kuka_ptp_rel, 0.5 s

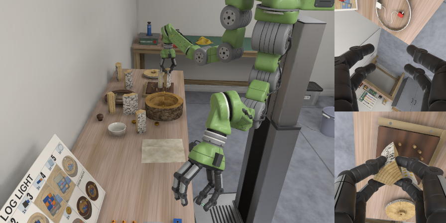R joints 52 2 55 55 121 145 65, 362 -567 162, -1 -1 -100, 100 8 -1, 11, tips 19 -12 145, 18 14 145, -18 9 144, -18 -11 145. L joints 53 -13 61 76 147 106 109, 406 619 253, 36 46 -81, -87 -14 -47, 51, tips 18 33 147, 18 -33 147, -18 -33 147, -18 33 147. Torso joints 829. Base. Camera 530 1109 779, -9 -87 -48, -100 9 3

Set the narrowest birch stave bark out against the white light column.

R: PTP_REL {A1 0.00, A2 0.49, A3 -2.60, A4 0.87, A5 1.84, A6 -2.40, A7 1.34}
R: GRIP(0.0)
R: SET_index({index_x 1.0, index_y -0.1, index_z -0.1})
L: GRIP(51.0)
